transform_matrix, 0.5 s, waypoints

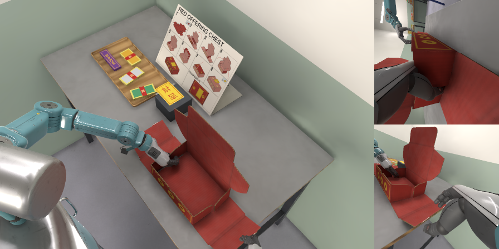R 490 -300 87, -1 49 -87, 88 41 23, 60, tips 15 9 124, 21 85 125, 4 85 125. L 546 128 21, 63 -1 -77, 0 100 -1, 0, tips 15 -41 123, 18 -53 124, 5 -54 123. Base. Camera 207 -404 1173, 35 45 -83, 78 -62 -1
right matrix: -0.470 0.882 -0.005 0.490 0.768 0.412 0.490 -0.300 0.435 0.226 -0.872 0.087; gripper: 0.060; thumb: 0.015 0.009 0.124; index: 0.021 0.085 0.125; middle: 0.004 0.085 0.125
left matrix: -0.774 0.005 0.634 0.546 0.000 1.000 -0.008 0.128 -0.634 -0.006 -0.774 0.021; gripper: 0.000; thumb: 0.015 -0.041 0.123; index: 0.018 -0.053 0.124; middle: 0.005 -0.054 0.123
base: 0.000 0.000 0.000

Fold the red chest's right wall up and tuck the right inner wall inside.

right matrix: -0.172 0.985 0.004 0.476 0.805 0.138 0.577 -0.321 0.568 0.102 -0.817 0.035; gripper: 0.069; thumb: 0.015 0.005 0.124; index: 0.021 0.089 0.125; middle: 0.004 0.089 0.125
left matrix: -0.771 0.003 0.637 0.546 0.003 1.000 -0.002 0.131 -0.637 0.001 -0.771 0.013; thumb: 0.020 -0.066 0.111; index: 0.020 -0.037 0.116; middle: 0.004 -0.048 0.121
